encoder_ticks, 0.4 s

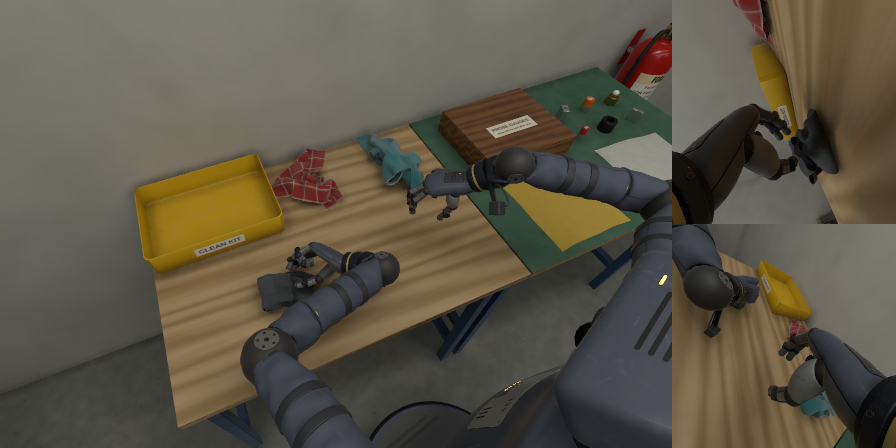R joints 65 71 -60 121 79 -53 10, 501 -216 163, 13 11 -99, 75 64 17, 51, tips 15 14 125, 23 79 126, 6 80 125, -10 40 66, -21 39 60. L joints 74 9 -102 87 12 -113 41, 584 106 62, 20 89 -41, -98 22 -1, 35, tips 15 -22 124, 24 -72 125, 6 -71 125, -10 -40 66, -21 -39 60. Torso joints 652. Base. Camera 159 264 875, 49 -32 -81, -56 -83 -1
2785,2852,1367,3428,2949,1445,2159,51,15,14,125,23,79,126,6,80,125,-10,40,66,-21,39,60,2888,2146,889,3041,2181,768,2511,35,15,-22,124,24,-72,125,6,-71,125,-10,-40,66,-21,-39,60,652,0,0,2048

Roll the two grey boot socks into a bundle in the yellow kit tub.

2783,2852,1366,3429,2946,1447,2160,51,15,14,125,23,79,126,6,80,125,-10,40,66,-21,39,60,2916,2133,912,3060,2209,746,2506,42,15,-17,124,24,-77,125,6,-76,125,-10,-40,66,-21,-39,60,654,0,0,2048
